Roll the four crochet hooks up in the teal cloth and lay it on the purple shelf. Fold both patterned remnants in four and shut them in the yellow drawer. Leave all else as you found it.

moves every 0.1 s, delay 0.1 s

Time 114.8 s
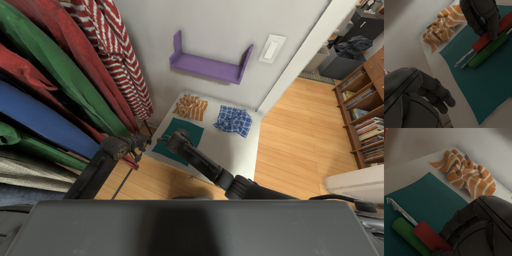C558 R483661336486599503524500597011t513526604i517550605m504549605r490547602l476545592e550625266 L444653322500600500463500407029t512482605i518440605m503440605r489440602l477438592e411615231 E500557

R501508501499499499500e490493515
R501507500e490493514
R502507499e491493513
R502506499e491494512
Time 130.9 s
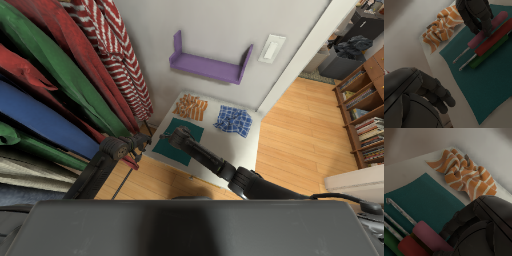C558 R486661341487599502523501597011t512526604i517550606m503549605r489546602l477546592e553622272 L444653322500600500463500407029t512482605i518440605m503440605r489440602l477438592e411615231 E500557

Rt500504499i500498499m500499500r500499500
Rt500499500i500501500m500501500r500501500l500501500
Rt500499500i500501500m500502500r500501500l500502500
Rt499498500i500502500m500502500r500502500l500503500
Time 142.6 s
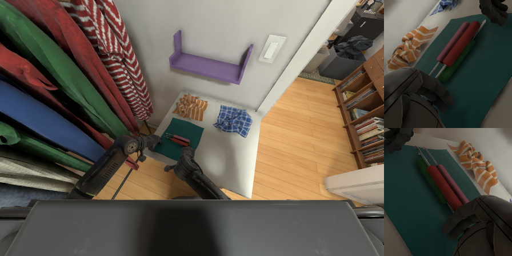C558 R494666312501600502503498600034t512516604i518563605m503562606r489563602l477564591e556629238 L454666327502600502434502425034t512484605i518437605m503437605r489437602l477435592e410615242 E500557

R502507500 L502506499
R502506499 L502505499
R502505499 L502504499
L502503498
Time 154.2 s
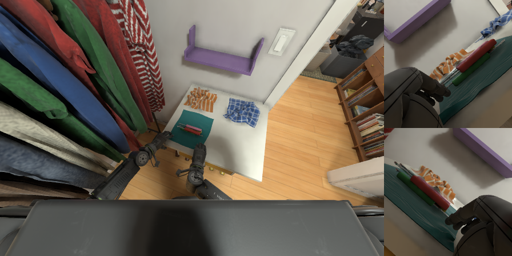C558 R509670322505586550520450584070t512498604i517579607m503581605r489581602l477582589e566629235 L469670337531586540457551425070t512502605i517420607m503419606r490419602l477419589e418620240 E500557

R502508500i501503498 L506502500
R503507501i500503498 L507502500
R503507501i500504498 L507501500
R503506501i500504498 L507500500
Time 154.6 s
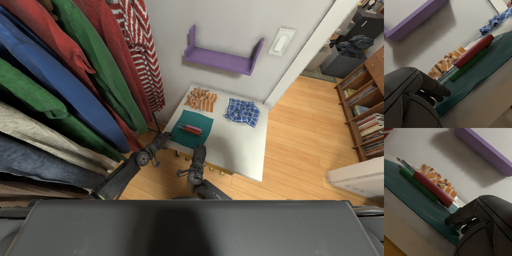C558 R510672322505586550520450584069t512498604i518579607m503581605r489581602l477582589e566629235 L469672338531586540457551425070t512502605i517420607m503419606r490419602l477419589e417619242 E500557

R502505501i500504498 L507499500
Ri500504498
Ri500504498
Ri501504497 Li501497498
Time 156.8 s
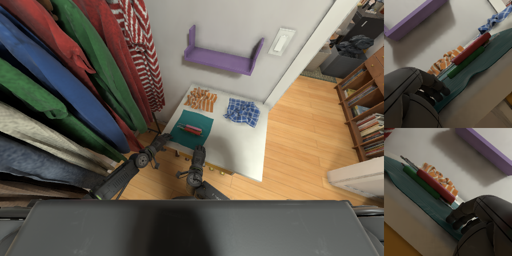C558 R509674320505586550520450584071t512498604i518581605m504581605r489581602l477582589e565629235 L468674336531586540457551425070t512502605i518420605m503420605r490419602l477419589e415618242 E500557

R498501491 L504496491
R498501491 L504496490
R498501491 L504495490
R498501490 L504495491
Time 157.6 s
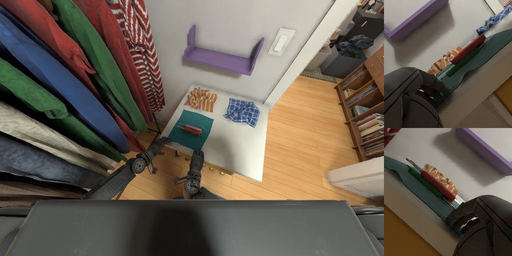C558 R506674314505586550520450584071t512498604i518581605m504581605r489581602l477582589e565628231 L465674330531586540457551425070t512502605i518420605m503420605r490419602l477419589e412616238 E500557

R498502491 L504496491
R498502492 L504496492
R499502494 L505496494
R500501496 L506496496
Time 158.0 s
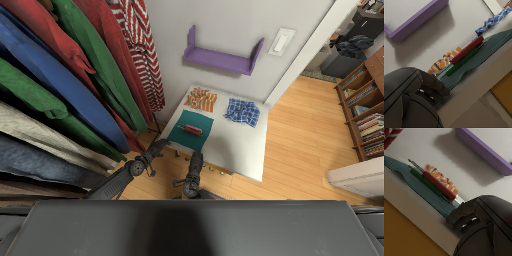C558 R505674312505586550520450584071t512498604i518581605m503581605r489581602l477582589e564628230 L464674327532586540457551425070t512502605i518420605m503420605r490419602l477419589e410614236 E500557

hold
hold
hold
R502492499499500501500t500508500i500494500m500494500r500494500l500495502 L509486500499501500500t500495500i500506500m500506500r500505500l500505502
R502483500497500501500t500513500i500488500m500489500r500489500l500490503 L509477501498501502500t500489500i500512500m500512500r500511500l500511502
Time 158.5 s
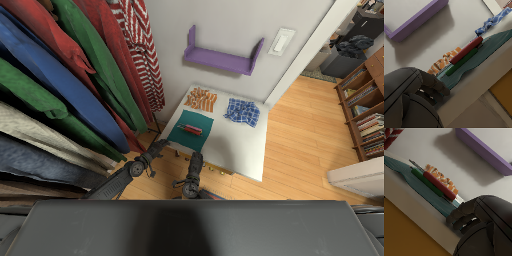C558 R505674311505586550520450584070t512498604i518581605m503581605r489581602l477581589e564628229 L464674327532586540457551425069t512502605i518420605m503420605r490419602l477419590e410614236 E500557

R504475504492500501500t500513500i500488500m500488500r500488500l500490502 L509471504494501505500t500489500i500512500m500512501r500512500l500511502e527515475
R506473510488499501500t500506500i500495500m500495500r500495500l500493501 L508471510491501509500t500490500i500505500m500505501r500505500l500504500e533518485
R508475515485498501500t500503500i500496500m500495500r500496500l500496500e485503511 L507474516488501512500t500496500i500503500m500503500r500505500l500502500
R509480521483498501500t501507500i500496500m500499500 L507482520487501513500t500497500i500502500r500503500l500501500
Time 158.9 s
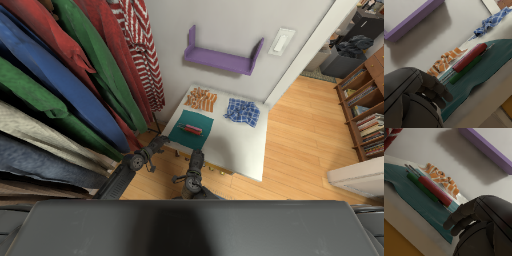C558 R506665313504591541520459589046t512510604i518569605m503570605r489570602l477570592e564628228 L466664330527591533453542422046t512490605i518431605m503431606r490430602l477430592e422620229 E500557

R510490527482497501500t500501500i500498500m500498500 L509491525486502513500t501495500i500505500m500503500
R512498531482496501500t500508500i500496500m500497500 L512499529486503513500t500499500i500501500m500501500
R514504533482496501500t500498500i500501500m500499500 L514503531486503512500
R514505533483496501500i500501500 L515504531486503512500
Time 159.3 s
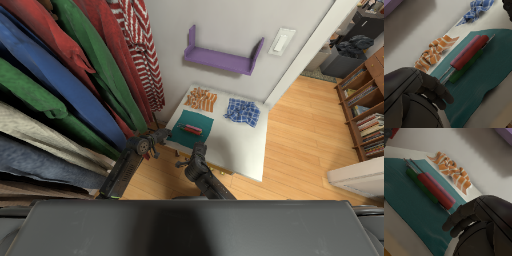C558 R509662322502598521517479596037t513516604i518565605m503566605r489568602l477568592e563629234 L468661338513598516446521418040t513487605i518434605m503434605r490433602l477431592e430625240 E500557

R512504528485497501500 L514504526488503510500
R509503522489497501500 L510503519491503508500
R506502512493498501500 L507502510
hold
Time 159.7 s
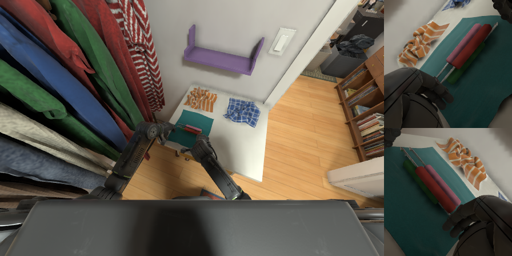C558 R512663331501600503513497599042t513512604i518567605m503567605r489568602l477568592e561629246 L472663346502600502442503419041t513488605i518434605m503434605r490433602l477431592e434624258 E500557

L502500500500500501500
R501501499
hold
hold
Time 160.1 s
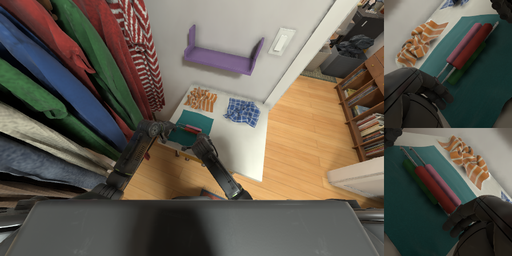C558 R513663331500600503513497599042t513512604i518567605m503567605r489568602l477568592e561629247 L472663347501600502442502419041t513488605i518434605m503434605r490433602l477431592e435624259 E500557

hold
hold
L502502498
hold
hold
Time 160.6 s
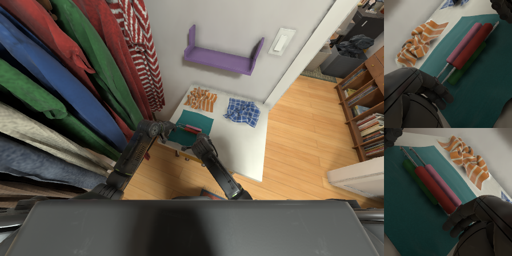C558 R512663331500600503513497599042t513512604i518567605m503567605r489568602l477568592e561629247 L472663347501600502442502419041t513488605i518434605m503434605r490433602l477431592e435624259 E500557

hold
R502503499 L501503499
R502506499 L501505499499500501500
R502509499499500500500 L502508499
R502511500 L502510499499500501500
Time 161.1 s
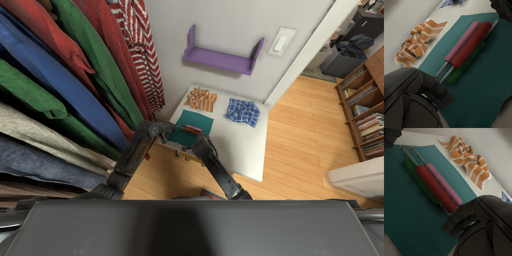C558 R513664331500600502513498599042t513512604i518567605m503567605r489568602l477568592e561629247 L472664347500600501442501419041t513488605i518434605m503434605r490433602l477431592e435624259 E500557

R501510500 L502510499
R501509499499500501500 L502508499
R501507499 L502507499
R502506499 L501506499
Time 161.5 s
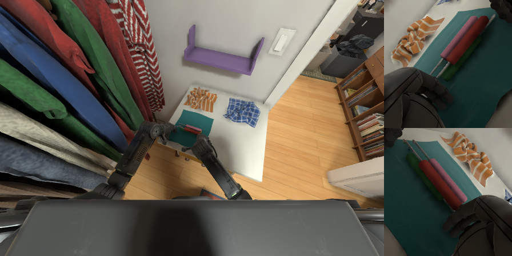C558 R512667331500600501513499599042t513512604i518567605m503567605r489568602l477568592e560629247 L472667347500600501442501419041t513488605i518434605m503434605r490433602l477431592e436624259 E500557

R502505499 L501505499
R502504499 L502504499
hold
hold
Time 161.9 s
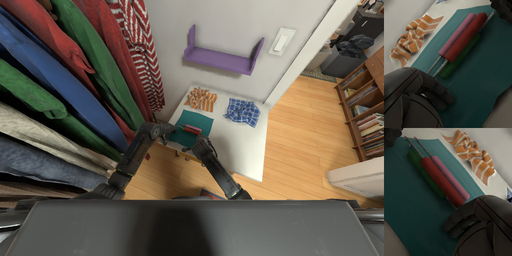C558 R513668331500600501513499599042t513512604i518567605m503567605r489568602l477568592e561629247 L472668347500600501442501419042t512488605i518434605m503434605r490433602l477431592e436625259 E500557

hold
R501502500t500505500i500495500m500495500r500495500l500496500 Lt500495500i500505500m500505500r500505500l500504500
R502502501 L502501500
R502502501i500495500m500495500r500495500l500496500 L502501501i500505500m500505500r500505500l500504500
R503502502t500504500i500495500m500495500r500495500l500496500 L503501502t500495500i500505500m500505500r500505500l500504500
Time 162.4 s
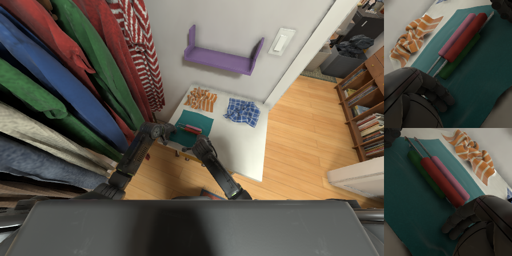C558 R513668332500600501513499599034t513516604i518562605m503562605r489563602l477565592e561629248 L472668347500600501442501419033t512484605i518438605m503438605r490438602l477435592e436624260 E500557

R503502503t500504500i500495500m500495500r500495500l500495500 L503502502t500495500i500505500m500505500r500505500l500504500
R503502503i500495500m500495500r500495500 L504502502i500505500m500505500r500505500l500504500
R502502503t500504500i500495500m500495500r500495500l500495500 L504501503t500495500i500505500m500505500r500505500l500505500
R502502503t500504500i500495500m500495500r500495500l500495500 L504501503t501494500i500505500m500505500r500505500l500505500
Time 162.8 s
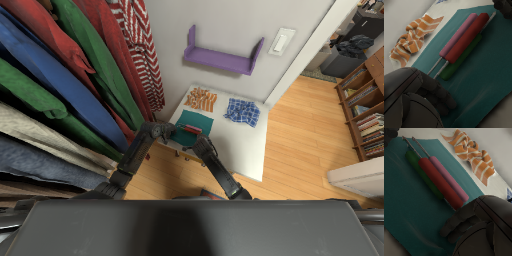C558 R513668333500600501513499599026t513518604i518557605m503557605r489558602l477560592e561629249 L473668348500600501442501419025t512481605i518444605m503444605r490443602l477440592e437624260 E500557

R502502503t500504500i500495500m500495500r500495500l500495500 L503501503t501494500i500505500m500505500r500505500l500505500
R503502503t500504500i500494500m500495500r500495500l500494500 L503502503t500494500i500505500m500505500r500505500l500505500
R503502503t500504500i500494500m500494500r500495500l500494500e491498510 L503502503t500494500i500505500m500505500r500505500l500506500
R503502503t500505500i500494500m500494500r500495500l501494500 L503502502t500494500i500505500m500505500r500505500l500506500
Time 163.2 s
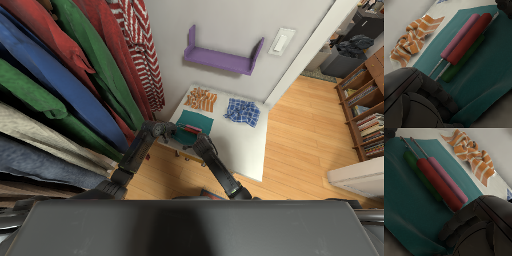C558 R513668334500600501513499599016t513522604i518551606m503551606r489551602l476553592e560629249 L473668349500600501442501419012t512475605i518450605m503450605r490449602l476446592e437624262 E500557

R502502503t500505500i500494500m500494500r500495500l501494500 L503502502t500494500i500506500m500505500r500505500l500506500
R502502503t500505500i500494500m500494500r500494500l500494500 L504501502t500493500i500506500m500505500r500505500l500506500
R502502502t500505500i500493499m500494500r500494500l500494500 L503502502t500493499i500506499m500506499r500506500l501506500
R502502501t500505500i500494498m500494499r500494500l500494500 L503502502t500493499i500507498m500506499r500506500l501506500
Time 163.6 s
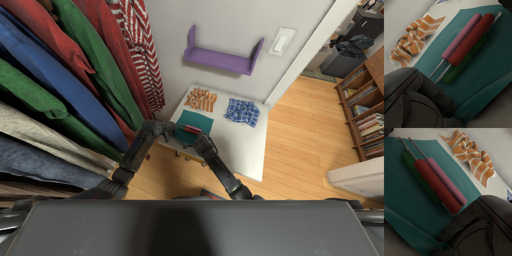C558 R514668336500600501513499599003t513528605i518543606m503543606r489544603l476545592e561629251 L474668350500600501442501419000t512468605i518456606m503456606r490456603l476455592e438624263 E500557

Rt500505500m500494499r500494500l500495500 Lt500493499m500506500r500506500l501506500
R502503500t500507500i500497499 Lt501493498i499503499m500501499
Rt500507498i499496498m501498499 Lt501487496i499506498m501503498
Rt500512496i499494497m501497498 Lt502482494i498509497m501504498
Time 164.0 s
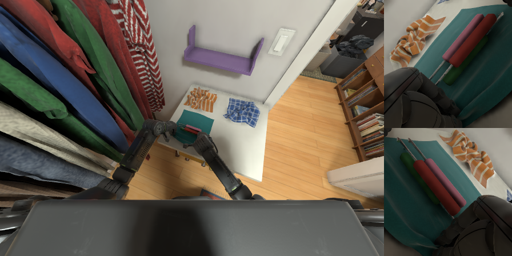C558 R514668336500600501513499599000t513529606i518541605m503539606r489538603l476540592e561629252 L474668351500600501442501419000t512468606i518457606m503458606r490462603l477460592e438624264 E500557

Rt501517494i498491496m501495498 Lm501505498
hold
hold
hold
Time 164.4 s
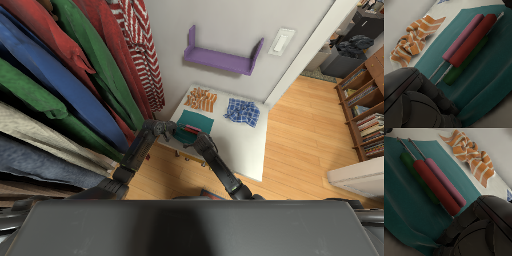C558 R514668336500600501513499599000t513529605i516541605m503539606r489538603l476540592e561629252 L474668351500600501442501419000t512467606i517457606m504458606r490462603l477460592e438624264 E500557

R502502499 L501501499t502483494
R502500499 L501500499
R502498499 L502498500
R502496500 L502495500
R502494500 L502494500
R502493501 L502493500
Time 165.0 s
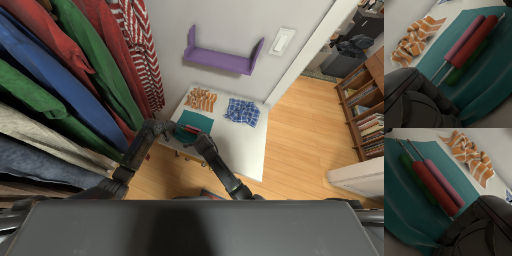C558 R514667336500600501513499599000t513529605i516541605m503539606r489538603l476540592e561629251 L474667351500600501442501419000t512467606i517457606m504458606r490462603l477460592e438624263 E500557

R503493502 L502493502
R504493503 L502492503
R504493504 L503492504499500500500
R505493504 L503492504
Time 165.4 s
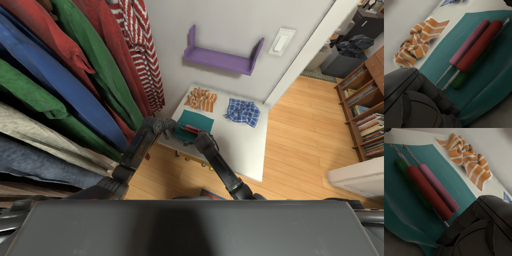C558 R514664337500600501513499599000t513529605i516541605m503539606r489538603l476540592e561628252 L474664352500600501442501419000t512467606i517457606m504458606r490462603l477461592e438623264 E500557

R504494503 L503493504
R504495502 L502495503
hold
hold
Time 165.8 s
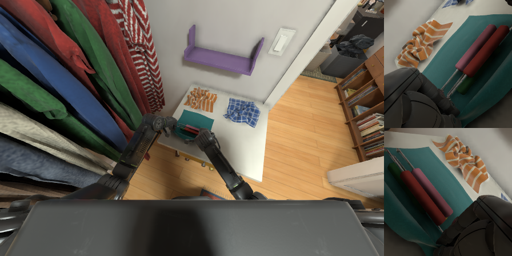C558 R515662338500600501513499599000t513529605i516541605m503539606r489538603l476540592e561628253 L475662354500600500442500419000t512467606i517457606m504458606r490462603l477461592e438623266 E500557

hold
R502500501 L502499501
R503499503 L503498503500500501500
R505497506499500500500 L504496507499500501500
R506496508498500500500 L504495509498500502500
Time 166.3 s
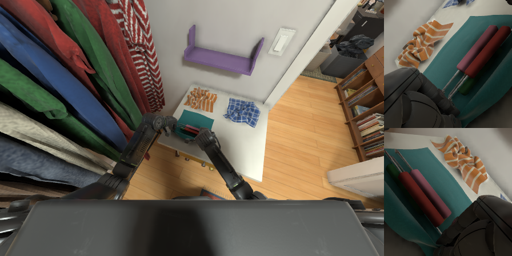C558 R516661339500600501513499599000t513529605i516541605m503539606r489538603l476540592e561628254 L475661354500600500442500419000t512467606i517457606m504458606r490462603l477460592e439623267 E500557

R506495509 L505494511
R506495510498500500500 L505495511498500502500
R507496510 L505497511
R507498511498500501500 L505498512498500502500
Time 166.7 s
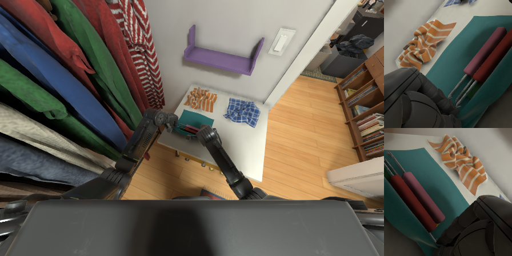C558 R517659343500600499513501599000t513529605i516541605m503539606r489538603l476540592e561627258 L476659358498600498442497419000t512467606i517457606m504458606r490462603l477460592e441620273 E500557

R507501511 L506500512497500502500
R507502512498500500500 L506500513497500502500
R507502512 L506501512497500502500e494490516
R507502511498501500500 L506501512498500502500e492489516
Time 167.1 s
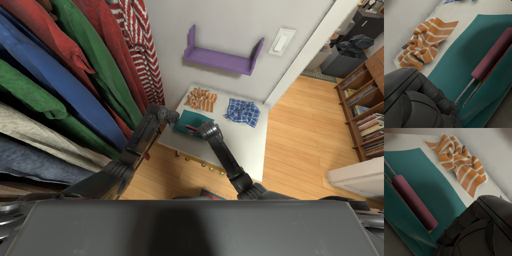C558 R519659347500600497513503599000t513529605i516541605m503539606r489538603l476540592e561627261 L477659362496600495442493419000t512467606i517457606m504458606r490462603l477460592e443619278 E500557

R506501509 L505501510498500502500
R505502507 L504501508
hold
R503501501
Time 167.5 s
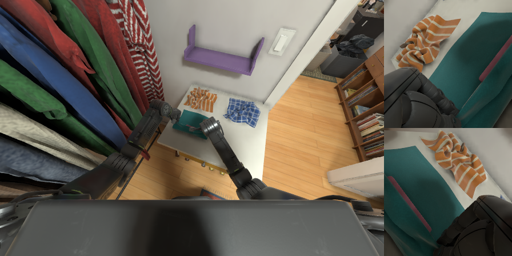C558 R520659350500600495514505599000t513529605i516541605m503539606r489538603l476540592e561626264 L479659366494600492442490419000t512467606i517457606m504458606r490462603l477461592e443615283 E500557

hold
hold
R503502500499500501500 L501501501499500501500
R504502503498500501500 L502502503498500502500e490493507
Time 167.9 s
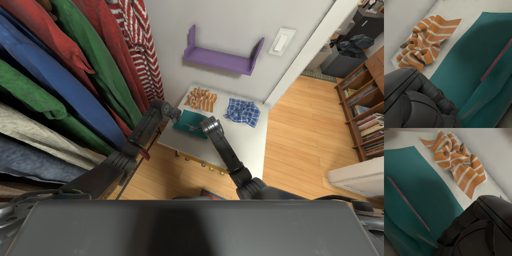C558 R521659351500600495514505599000t513529605i516541605m503539606r489538603l476540592e561626265 L479659367494600492442490419000t512467606i517457606m504458606r490462603l477461592e444615283 E500557

R505503506497500501500 L504502506497500503500e491489513
R505503508496500501500 L504502509496500503500e493487516
R506503509496500500500 L504503510495500503500e497486518
R506503509496499500500 L504503510495500504500e498485518
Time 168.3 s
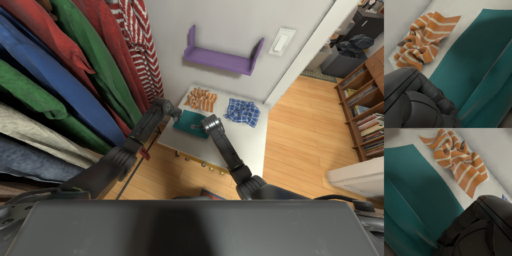C558 R522660353499600492514509599000t513529605i516541605m503539606r489538603l476540592e560624268 L480659369491599488443485420000t512467606i517457606m504458606r490462603l477461592e444611289 E500557

R506504507496499501500 L504503509494500504500e499484518
R506504506496500501500 L504504508494500504500e501484517
R505506505496500501500 L503505507494500505500e503485516
R504506505497500500500 L503505506494500505500
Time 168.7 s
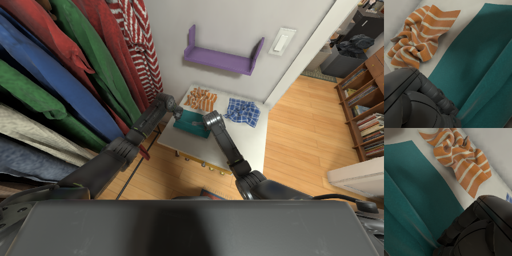C558 R523661356498599487513513598000t513529605i516541605m503539606r489538603l476540592e560623271 L481660372487597481443477421000t512467606i517457606m504458606r490462603l477460592e448605295 E500557

R504506504497500500500 L503504505495500504500
R504505503 L503503503496500503500
hold
hold
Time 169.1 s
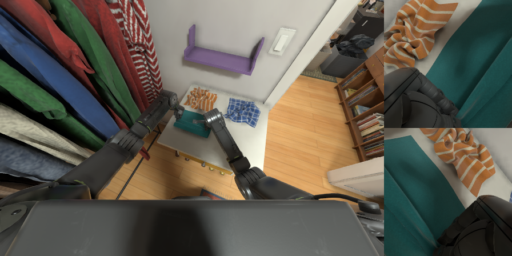C558 R523662357498599484513516598000t513530605i516542605m503539606r489538603l476540592e559622273 L481661373483595476444470422000t512467606i517457606m504458606r490462603l477461592e451602299 E500557

L500501500
hold
hold
R502501499
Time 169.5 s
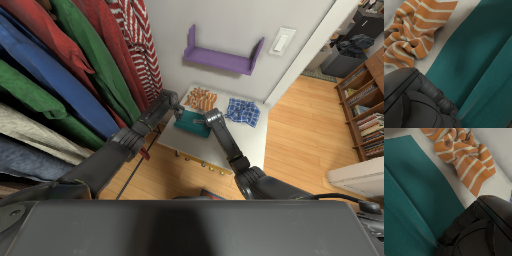C558 R524662358498599484513517598000t513530605i516542605m503539606r489538603l476540592e559622274 L481662374482595475445469423000t512467606i517457606m504458606r490462603l477461592e452601300 E500557

Rt501514495i501492497m500498498r500502500l500502500 Lt502485495i500508497m500503498r500498500l499498500
R503501500t500505498i501501500m500506500r499510501l499507501 L501501501t501495497i501499499m500496499r499490501l498493501
R503501502t500496499i501513501m500515501r499516500l499514500 L502501503t501507499i500488501m500488500r499487500l499486500
R504501504t499491500i500515501m500515500r499515500l500514500 L503500504t501511499i500486500m500488499r500487500l500485500
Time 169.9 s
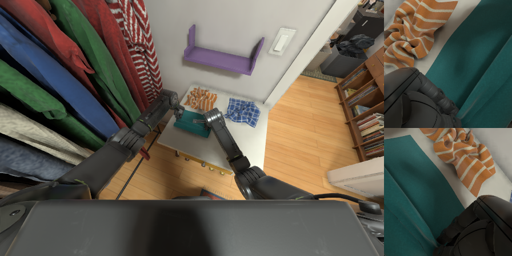C558 R524662358498599484513517598000t514531605i518543606m503540606r489541603l476542592e559622274 L481662374482595475445469423000t512467605i518456606m504456606r489459603l476458592e452601300 E500557

R503501504499500501500t499490500i500514500m500512499r501510499 L503500505t500513500i499488499m500490500r501492499
R503501504i500506499r501505500l501506499 L503500504t500507500i500495499r501493500l501494499
Rt500498500i500501499l501504499 L503501502r500495500l501496499
hold
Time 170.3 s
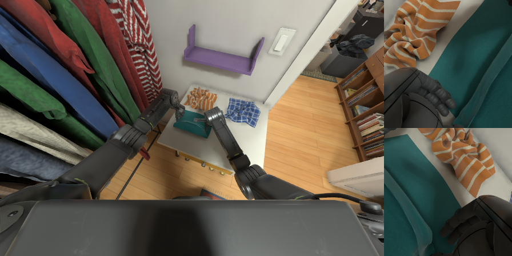C558 R524662359498598483513517598022t513522604i518557606m503556605r489556602l476556592e559621275 L482662376482595475445469423022t513478604i517443605m504444605r490446602l476444592e454599301 E500557

Li500501500
hold
hold
R502501500 L502501501
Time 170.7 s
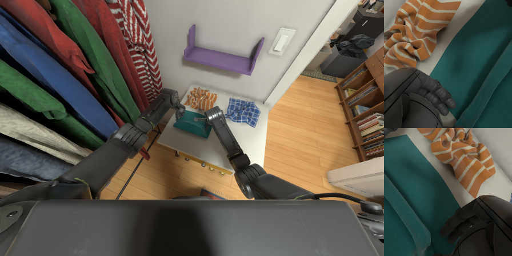C558 R525662360497598483513518598023t513522605i518557605m503557605r489556603l477559591e559621276 L482662376482595475445469423022t513478604i518443605m504443605r489443602l477441591e454599301 E500557

R503502502 L502501502
R503502504 L503501504
R504503505 L504502505
R504503506e494493512 L505503506
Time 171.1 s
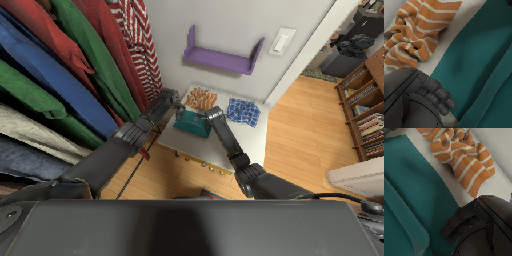C558 R525662361498598483513518598023t513522605i518557605m503557605r489556603l477559591e559621276 L482662377482595475445469423022t513478604i518444605m504443605r489443602l477441591e456598302 E500557

R504503507e497492513 L505503507
R505503507e498491514 L505504507
R505504507e497492514 L505503507
R505504507e497492514 L504503506
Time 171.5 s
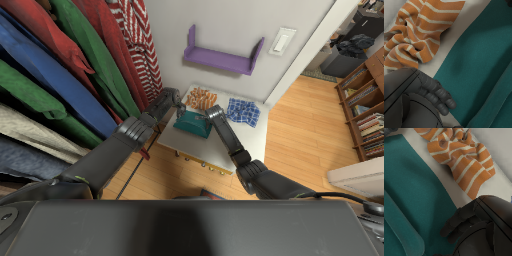C558 R526663363498598483513518598023t513522605i518557605m503557605r489556603l477559591e561619279 L484663379482595475445469423022t513478604i518444605m504443605r489443602l477441591e461593305 E500557

R504504507e496492514 Le510479510
R504503504e494493511 L502501501e504485507
hold
hold
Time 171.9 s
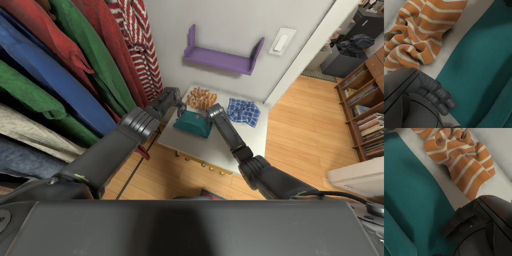C558 R527664366498598483513518598023t513522605i518557605m503557605r489556603l477559591e563617282 L484664381482595475445469423022t513478604i518444605m504443605r489443602l477441591e466586308 E500557

hold
hold
R504492496503499499500t500498500i500502500m500502500r500503500l500503500e500499502 L500497500502500499500t500503500i500497500m500497500r500497500l500497500
R507483492506498499500t500496500i500504500m500504500r500505500l500504500e512500499 L500492496503500498500t500508500i500491500m500492500r500492500l500492500e455536485
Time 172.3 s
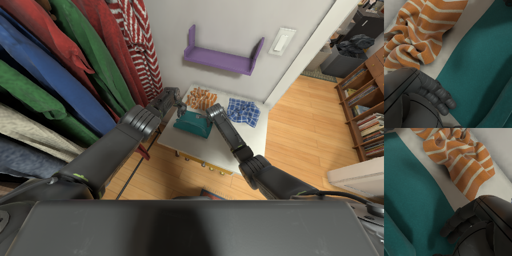C558 R527664366498598483513517598023t513522605i518557605m503557605r489557603l477559591e563617282 L484663381482595475445469423022t513478604i518444605m504443606r489443602l477441591e467585309 E500557

R511477486509494499500e525501493 L498486490505500497500t500513500i500486500m500487500r500487500l500487500
R515477482510491500500e530502487 L498481485507500495500t500517500i500483500m500484500r500484500l500487500
R521483480510487501500 L499479482508500494500t500517500i500484500m500484500r500485500l500488499
R524489479510484501500 L500480480508499494500r500489499
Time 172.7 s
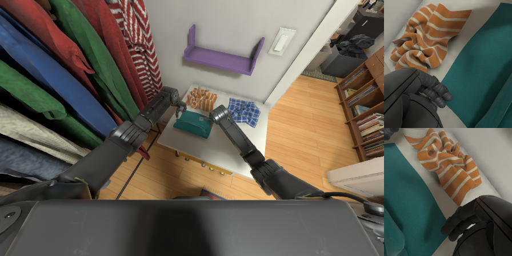C558 R531657362500600494506506600030t513518604i518561605m503561605r489561603l477562591e574618278 L484658379486597482444477421053t513493605i518427605m504428606r489427603l477426592e454597303 E500557

R526494480509483501500 L504484477507498495500l500495498
R526496480509483501500 L506488473507496495500l500497499
R526497481509483501500 L508490471507495495500l500497499
R525497481509483502500 L509490470507495495500
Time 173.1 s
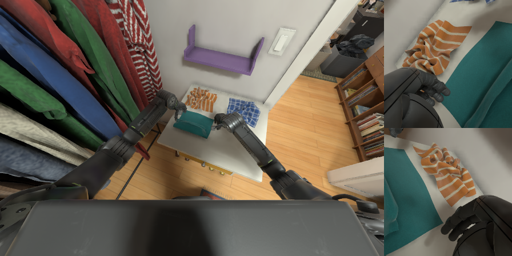C558 R539654356499600505486495599030t513518604i518561605m503561605r489561603l477562591e588618269 L485653372493599491445489417070t513502604i518420605m503420606r489419602l477419589e443606294 E500557

R523498482508482502500 L509490469506495495500
R521500484508482503500 L510491470506495496500
R518503486508482503500 L511495472506495496500
R516504488508483504500 L513499475507494496500
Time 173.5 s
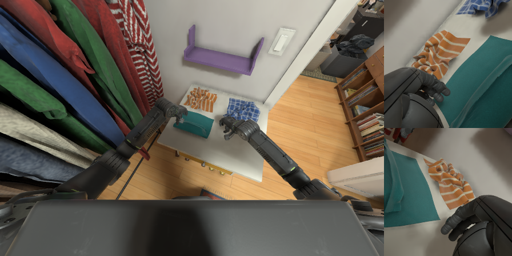C558 R546653351494599515465484592030t513518604i518561605m503561605r489561603l477562591e602613261 L488649362499600499450499413070t513502604i518420605m503420606r489419602l477418589e437613284 E500557

R515505489507483505500 L514502477507494496500
R514506490507482505500 L515503478507494496500
R514506490507482505500 L516503479507494496500
R514507491507482504500 L516503480507494496500
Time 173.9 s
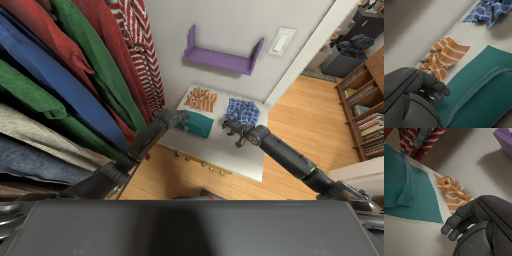C558 R550654347486597522448474581030t513518604i518561605m503561605r489561603l477562591e613605259 L492649355503600508457509410070t513502604i518420605m503420606r489419602l477418589e437619275 E500557

R513505494506485504500 L513503482506494497500
R513505496504489503500 L510503486505495498500
R510504498 L507503491
hold
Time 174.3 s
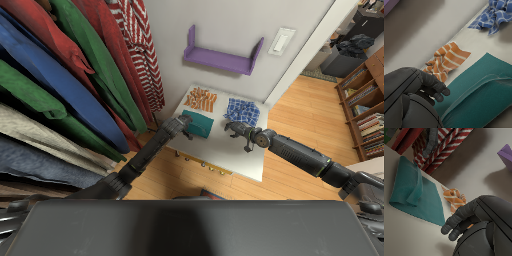C558 R554655345479594525437467570030t513518604i518561605m503561605r489561603l477562591e621594262 L496650350506599516463517408070t513502604i518420605m503420606r489419602l477418589e439623267 E500557

R504503501500498501500
hold
hold
hold
